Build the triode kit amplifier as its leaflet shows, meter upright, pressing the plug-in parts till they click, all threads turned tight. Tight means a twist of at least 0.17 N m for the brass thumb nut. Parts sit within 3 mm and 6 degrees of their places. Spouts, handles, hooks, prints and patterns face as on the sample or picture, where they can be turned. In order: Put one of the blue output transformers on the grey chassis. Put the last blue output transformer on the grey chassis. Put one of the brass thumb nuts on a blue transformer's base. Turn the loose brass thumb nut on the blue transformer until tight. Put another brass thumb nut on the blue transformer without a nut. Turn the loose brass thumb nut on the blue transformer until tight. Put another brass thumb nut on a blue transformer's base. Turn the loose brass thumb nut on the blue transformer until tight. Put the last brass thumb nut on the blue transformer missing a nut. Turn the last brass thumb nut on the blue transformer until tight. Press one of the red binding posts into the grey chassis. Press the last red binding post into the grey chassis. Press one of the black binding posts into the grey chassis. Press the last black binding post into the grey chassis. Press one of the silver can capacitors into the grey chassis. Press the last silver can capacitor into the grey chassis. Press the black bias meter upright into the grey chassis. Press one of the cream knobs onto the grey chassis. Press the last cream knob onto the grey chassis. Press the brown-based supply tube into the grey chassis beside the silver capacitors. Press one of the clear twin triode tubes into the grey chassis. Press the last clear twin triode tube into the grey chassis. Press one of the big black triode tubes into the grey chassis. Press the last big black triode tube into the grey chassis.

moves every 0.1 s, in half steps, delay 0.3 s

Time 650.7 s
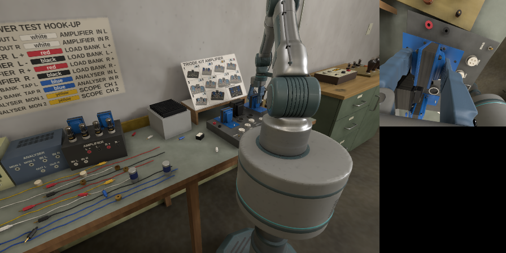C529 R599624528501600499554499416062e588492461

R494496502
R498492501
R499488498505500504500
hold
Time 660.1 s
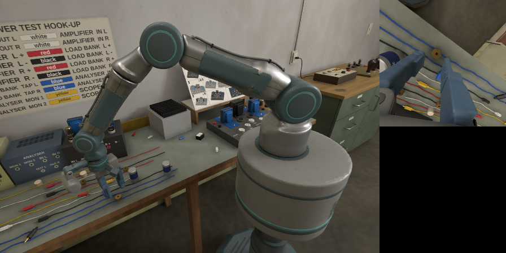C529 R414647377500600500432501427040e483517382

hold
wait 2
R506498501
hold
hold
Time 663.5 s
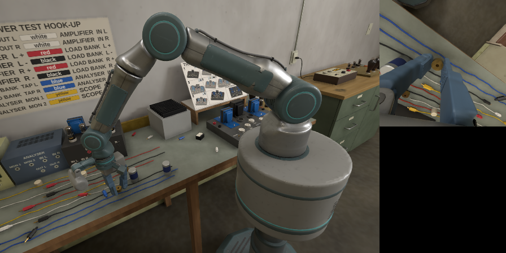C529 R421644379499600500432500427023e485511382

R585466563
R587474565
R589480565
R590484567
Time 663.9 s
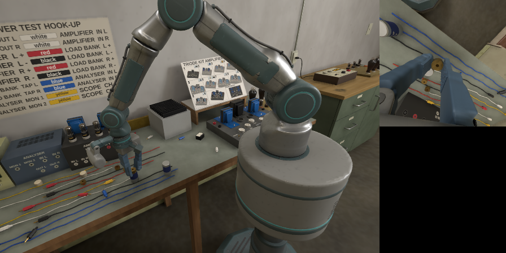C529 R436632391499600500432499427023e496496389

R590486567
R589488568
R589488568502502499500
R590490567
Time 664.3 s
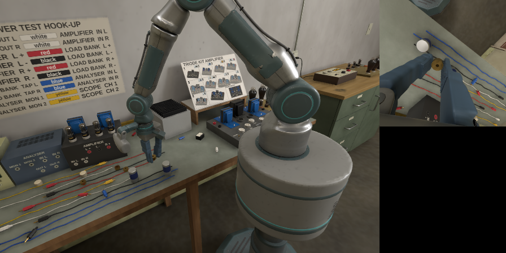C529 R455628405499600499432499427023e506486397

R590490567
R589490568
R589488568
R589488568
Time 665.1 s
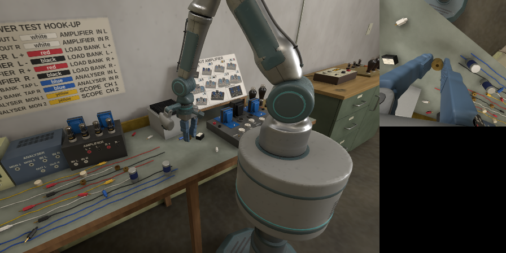C529 R492624434499600499431499427023e527475413

R589490568502500496500
R589488568
R590488567
R590490567
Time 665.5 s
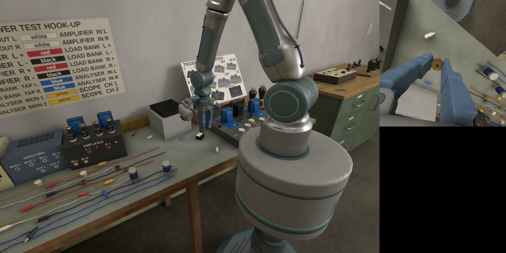C529 R510623448499600499431498427023e538472421

R589490568
R590488570
R590488570
R590490567
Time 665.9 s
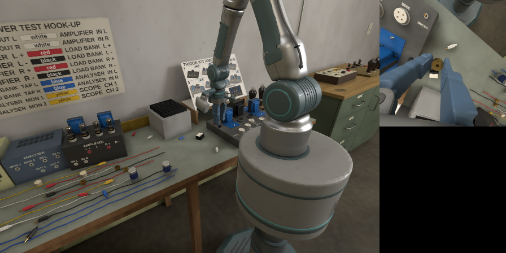C529 R529621463499600499431499427023e550470427

R589490565
R588488567
R589488568
R589488568502502496500
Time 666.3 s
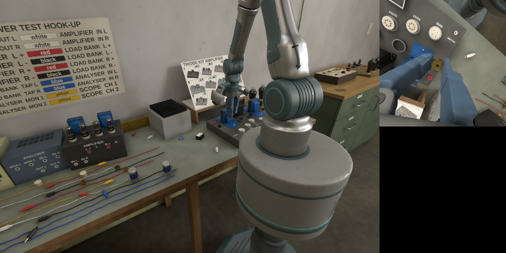C529 R548619477499600499431499427023e560471433

R589490568
R588492567
R590496567
R590500567
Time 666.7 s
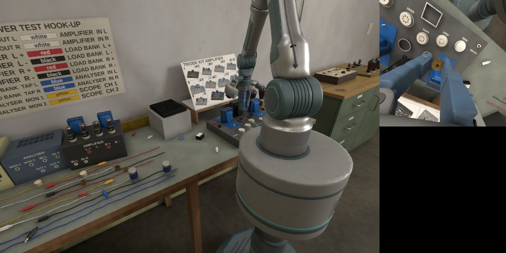C529 R566617492499600500431499428023e570473438

R588508567
R583518563
R572532553
R558542543
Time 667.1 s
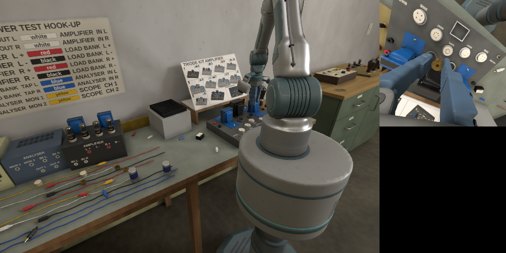C529 R587617508499600500431499428023e582479448

R539550529
R521554517
R509546506
R503532501
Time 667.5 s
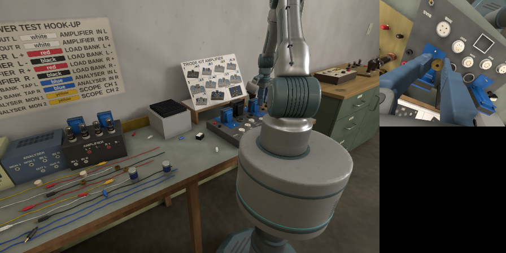C529 R599625517500600500431499428023e588486455

R499514498
hold
hold
R501496497
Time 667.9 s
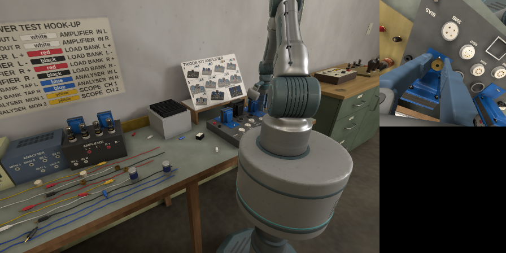C529 R601634519500600500431500428023e590493462

hold
hold
R499498496
R497498495
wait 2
R501496497
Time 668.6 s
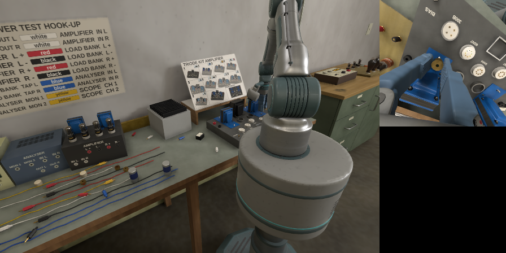C529 R601634519500600500431500428023e590494462

hold
R501500497
R501508497
R501512497
R499510498
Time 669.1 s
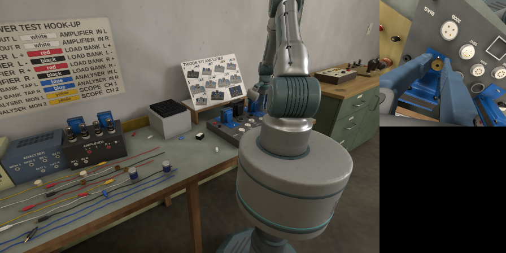C529 R601634519500600500431500428023e590493462

R499506498
R501502497
R501500497
hold
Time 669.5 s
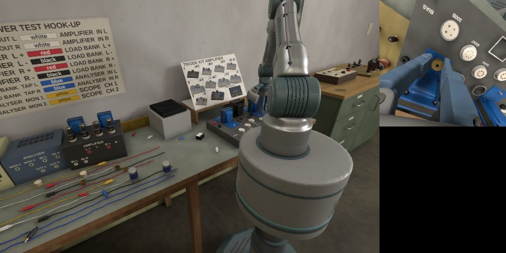C529 R601637519500600500431500428023e590495463

hold
hold
R501500497
R501506497500502500500
R499506498500514500500
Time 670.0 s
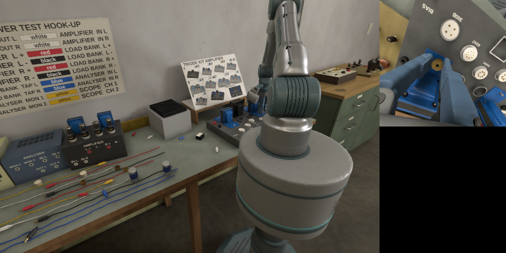C529 R601637519500600500431500428023e590496464

R497504499500526500500
R497502499500532500500
R497502499501530502500
R499500498501518502500
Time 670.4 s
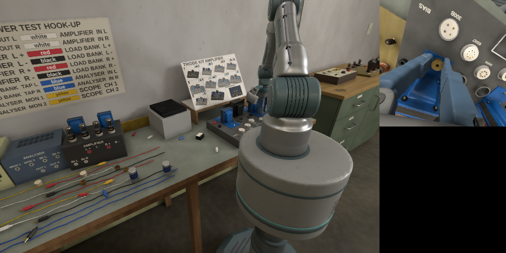C529 R600639519500600500426500433023e590496464

hold
hold
R501500497
R498502497500504500500
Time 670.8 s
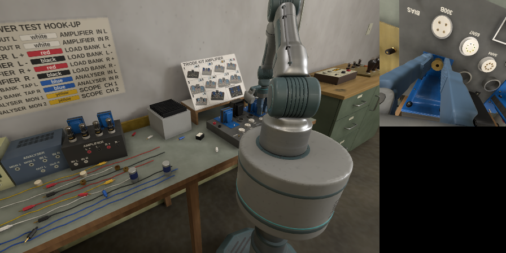C529 R600640519500600500415500447023e590497465

R497500499498526504500
R496498501496552508500
R497498502498580511500
R497498507499600510500
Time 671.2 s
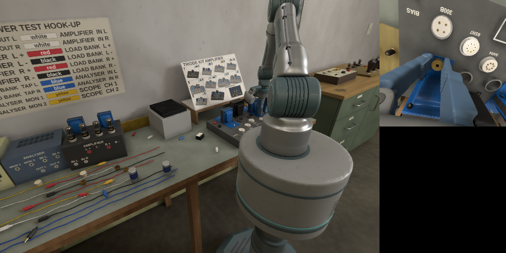C529 R600640519499600500414499450022e590498465

R500498507500610507500
R502498506502612506500
R504498507503614505500
R506498506503614505500
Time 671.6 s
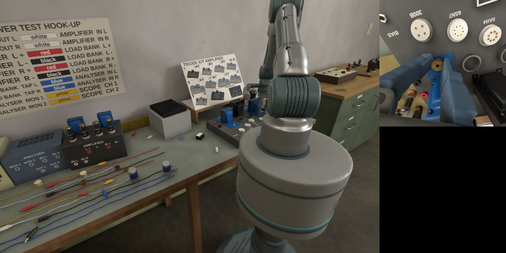C529 R600640521495600500401495510022e592498466

R507498503504612502500
R508498502504612502500
R509498499504614502500
R509498496504614502500
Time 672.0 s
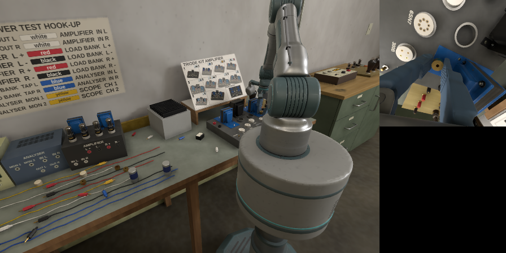C529 R601640523497600504441495581022e592498466

R510498493504614502500
R509498492504612499500
R508498490503612498500
R507498488502610499500
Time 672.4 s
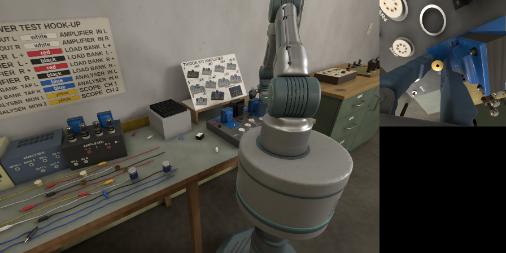C529 R603640524501600505521495598022e592498465

R504498488502592499500
R502498489502568499500
R500498493502536499500
hold
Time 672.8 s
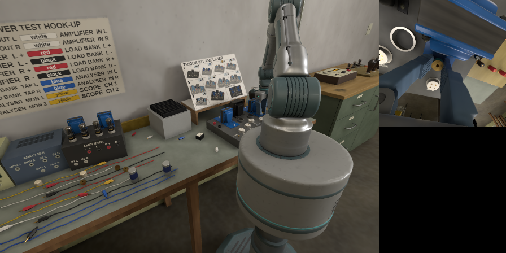C529 R605640522505600503585494552022e591498466

hold
R499498496502500499510
hold
hold
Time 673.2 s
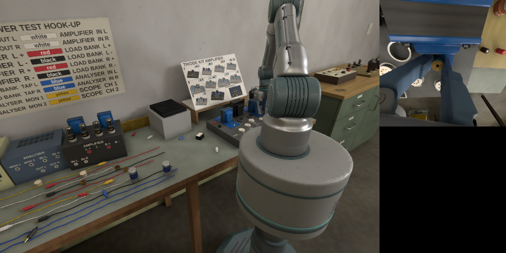C529 R606640522506600502595494531022e591498466

R498498497
R498498497500494500500
R498498501500474500500
R501496504500450500500
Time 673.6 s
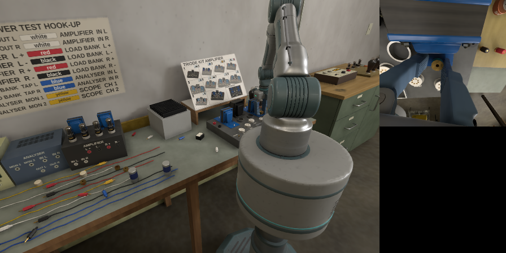C529 R606640522506600502595493530032e591498466

R498496508502424499500
R494496509502402499500
R490496507499394498500
R489496505499392498500
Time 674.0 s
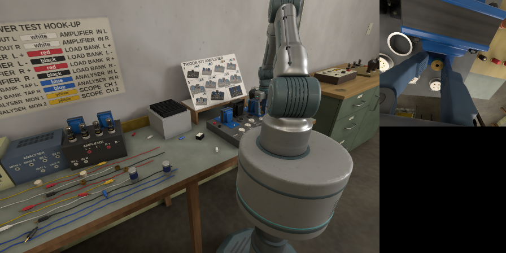C529 R606640522505600503584494553032e591498466

R487498502500392500500
R487498499501392502500
R488496496500392500500
R488496493502392499500
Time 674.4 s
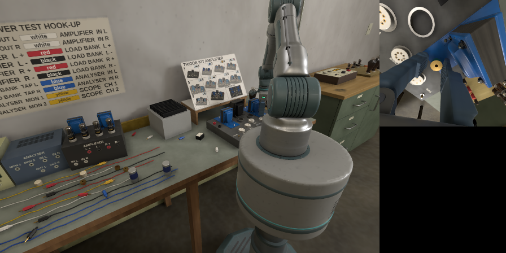C529 R603640524502600506522494597032e591498466

R487496492500394500500
R489498488500394500500
R491498487500392500500
R494498484500392500500
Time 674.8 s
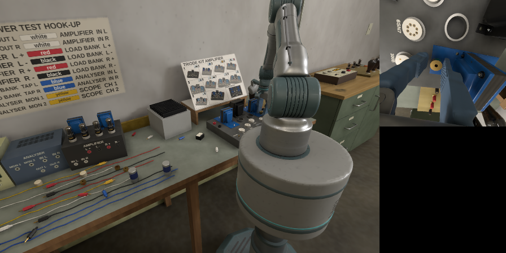C529 R601640524497600506445493584032e592498465

R497496485500392500500
R501498483500392500500
R503498483499392498500
R504498485499396498500
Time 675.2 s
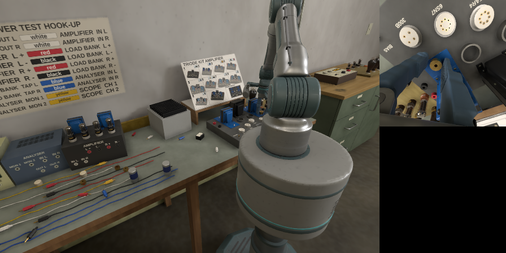C529 R599640521493600502402493519032e592498466

R506496491499414498500
R508498494498436501480
R505498497500466500500
R503498498500490500500
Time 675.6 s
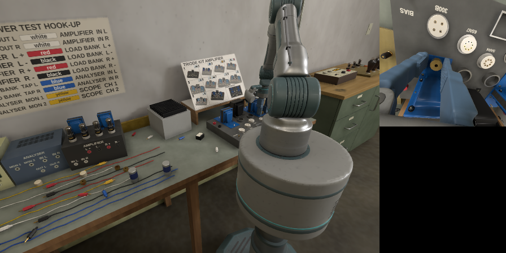C529 R600640519494600497417493445032e592499466

hold
R501498497500500500500
hold
R501496497500504500500
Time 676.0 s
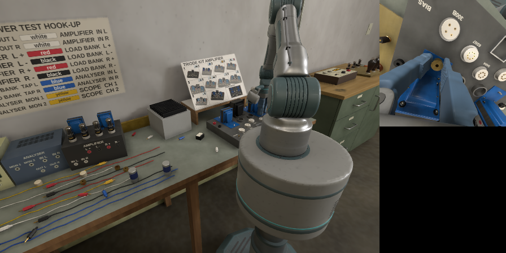C529 R600640519495600495431493428024e592499466

R499496498500524500500
R498498501500548500500
R498498504500576500500
R497498507501596502500
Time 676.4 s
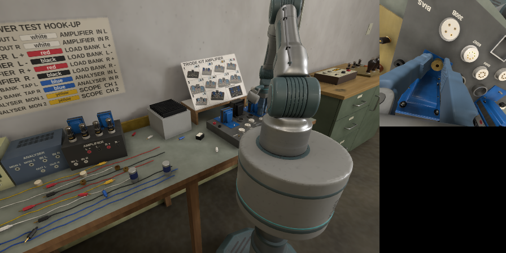C529 R600640519495600495429493430023e592499466

R498498508501606502500
R501498509501608502500
R503496508501608502500
R504496507501608502500
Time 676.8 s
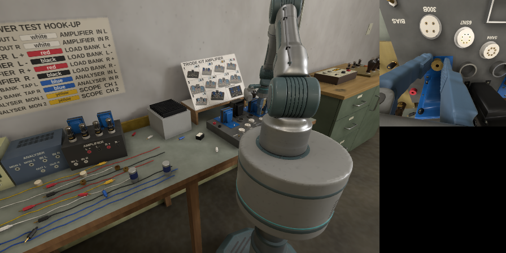C529 R600640520493600499402493482023e592499466

R506496506501608502500
R508496504501608502500
R508496502503608501500
R510496501503608501500
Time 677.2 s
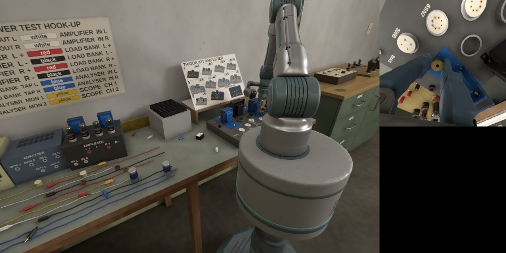C529 R600640523495600504419494559023e592498466

R511496498501608502500
R511496495503606501500
R510496493503606501500
R509496492503608501500
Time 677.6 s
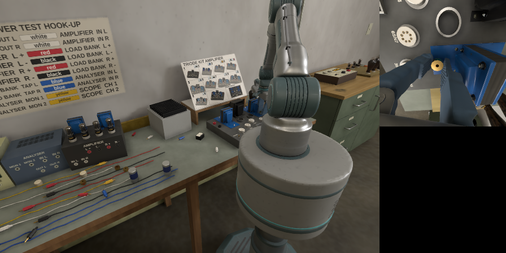C529 R602640524500600506486494599023e592498465

R508496490503608501500
R507496488503604501500
R504496488502586499500
R502496492502564499510
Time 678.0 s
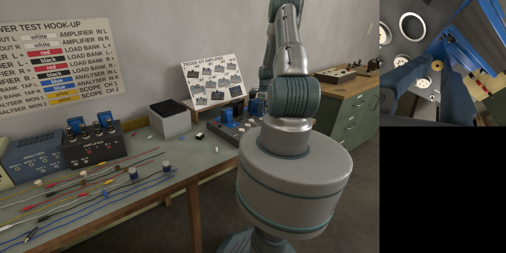C529 R605640523504600505562494579023e591498465

R500496493502534499509
hold
hold
R498498497499496498500
